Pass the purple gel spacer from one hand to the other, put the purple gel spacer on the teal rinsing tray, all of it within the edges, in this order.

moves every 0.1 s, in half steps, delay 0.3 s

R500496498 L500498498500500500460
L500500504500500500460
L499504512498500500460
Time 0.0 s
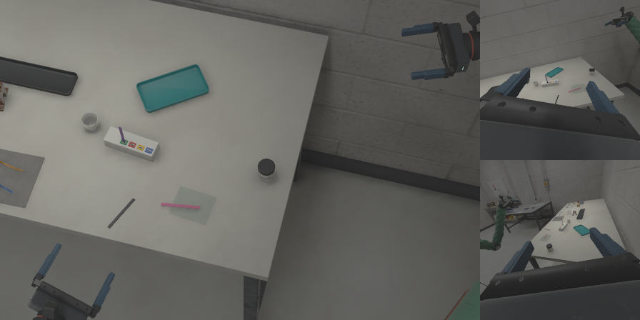C561 R591857516401509492492495600110e686943444 L414859392537507593584541463110e445954284

L499514532494498499500
L499524552492498497500
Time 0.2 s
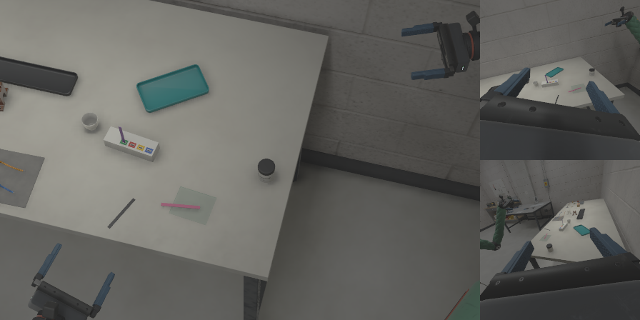C561 R591857516401509492492495600110e686943444 L414859392537507593584541463110e445954284

L499532572487496495500
L499538589485496495460e488488543
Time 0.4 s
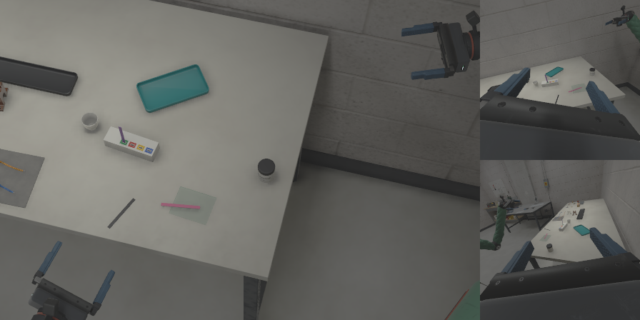C561 R591857516401509492492495600110e686943444 L414860394537508593584540463110e445954285

R502498496 L499542595483496496462e489488551
L498544601483496496500e489486557
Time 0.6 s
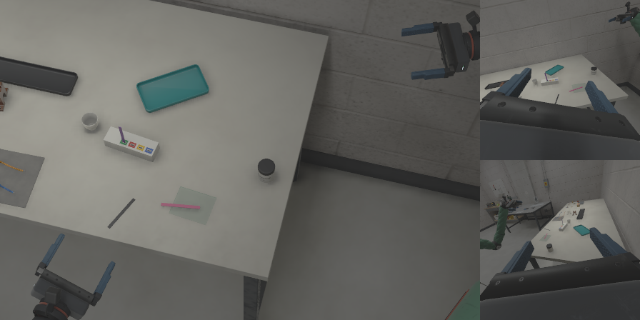C561 R591857516401509492492495600110e686943444 L414863401536511592585537462095e444954286

L498542599483494496500e489484557
L498544599483494496500e492482559
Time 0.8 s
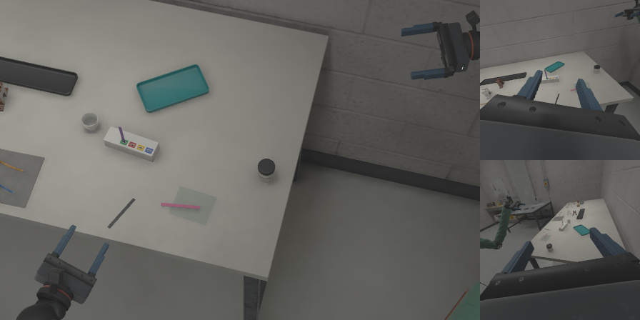C561 R591857516401509492492495600110e686943444 L414866408536514592585535462066e443952290

R500496498 L499544597483494496500e494482563
L498544599483496496500e494480567
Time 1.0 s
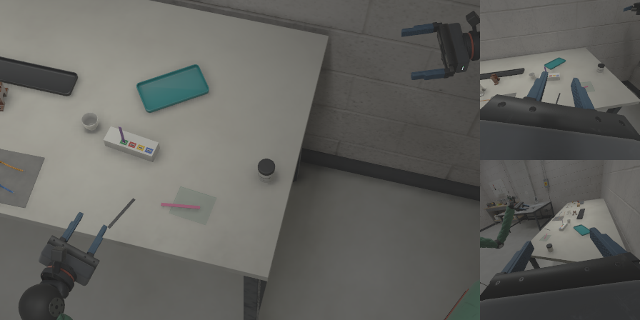C561 R591857516401509492492495600110e686943444 L413872421535521591587530460046e442951295

L498544599482496496500e497478571
R500496496 L498544599482494496500
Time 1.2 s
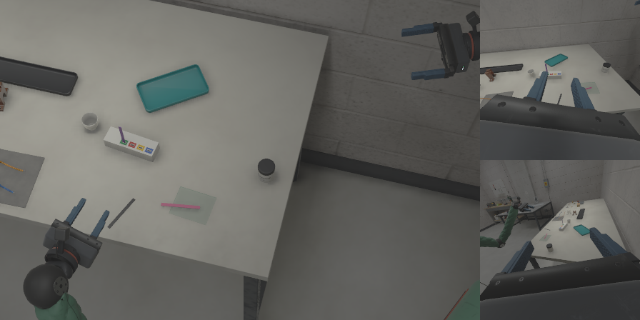C561 R591857516401509492492495600110e686943444 L413877432533526591588526460046e441949301

L497542597483494496500
L497544597483494496500
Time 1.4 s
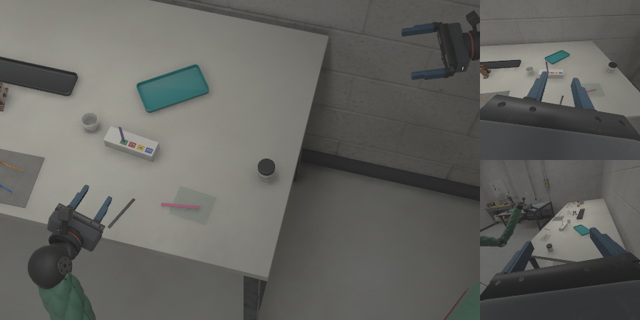C561 R591857516401509492492495600110e686943444 L413882443533530589589522460046e440947307

L497544597483496496500
L497542595483496496500
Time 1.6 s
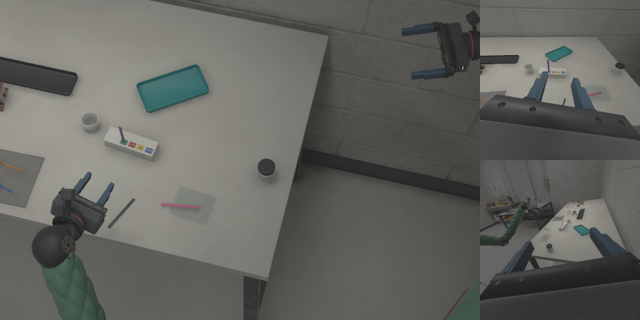C561 R591857516401509492492495600110e686943444 L413887453532536588590518460046e440945315

L497542595483494496500
L501540588482494496500
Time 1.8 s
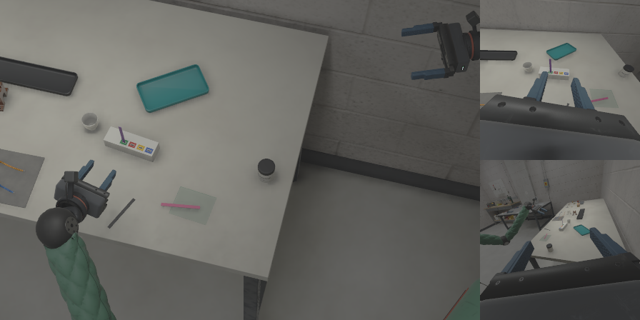C561 R591857516401509492492495600110e686943443 L413892464531540586591514460046e440943322

L503538576482494496500
L506532560483494496500
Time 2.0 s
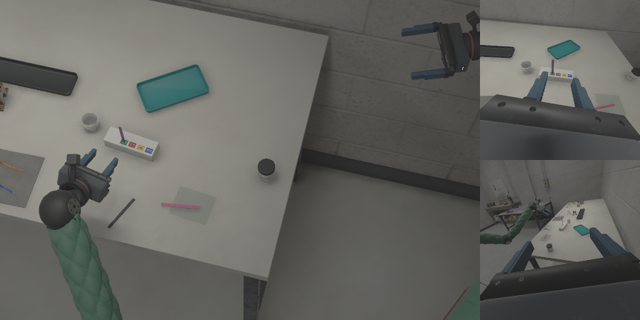C561 R591857516401509492492495600110e687943443 L412896474531545584591510461046e440940330

L506524538488496497500
L504514522492498499500
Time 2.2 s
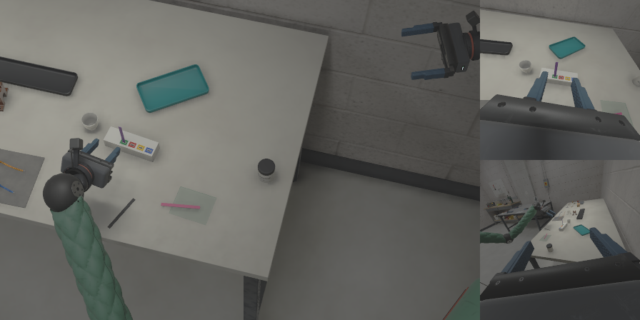C561 R591857516401509492492495600110e687943443 L413901484531550581592505462046e441936337

L501506508494498501500
hold
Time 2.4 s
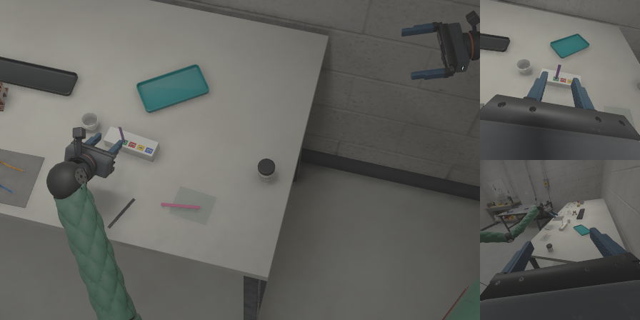C561 R591857516401509492492495600110e687943443 L413904488530553579593503463046e442933343

hold
hold
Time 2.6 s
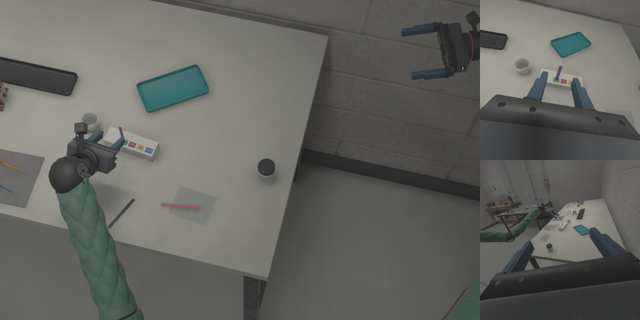C561 R591857516401509492492495600110e687943443 L413906492530556577593501464046e442932345

hold
hold
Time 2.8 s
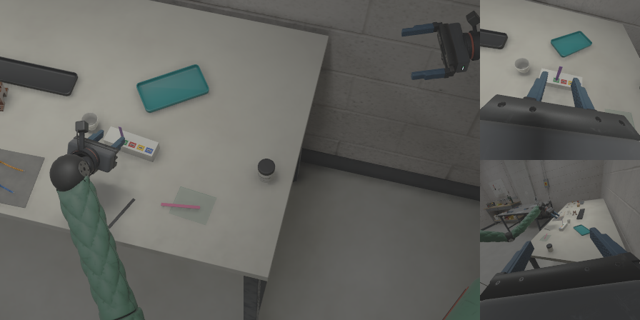C561 R591857516401509492492495600110e687943443 L414906492529557577593500464046e442932346

R500496496 L500496496
L499494494
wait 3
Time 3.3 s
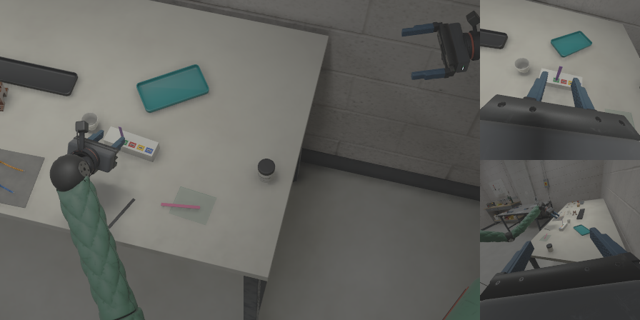C561 R591857516401509492492495600110e687943443 L414906492529557577593500464046e442932346

L502502504500500498484
L505508512
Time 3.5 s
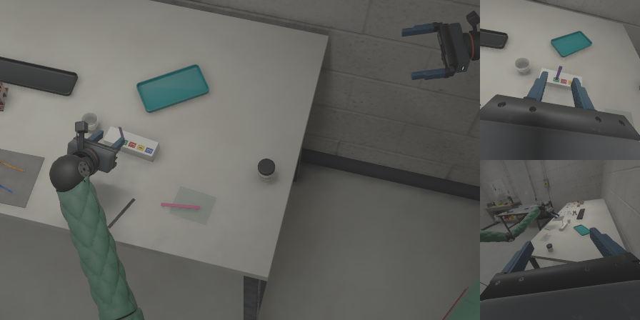C561 R591857516401509492492495600110e687943443 L414906491529557577593500464046e442932346

L510516523502498500500
L513524533
L516530539500496500500
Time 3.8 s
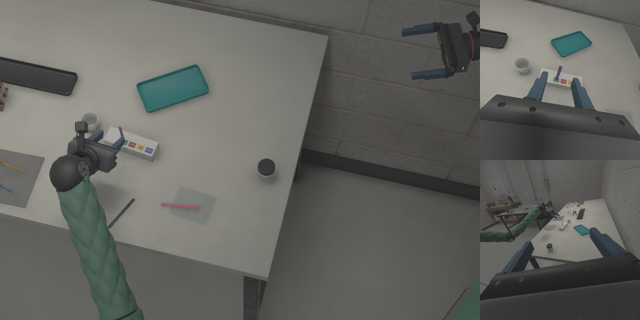C561 R591857516401509492492495600110e687943443 L414906492530557577593500464046e442932346

L514526537
L511520527
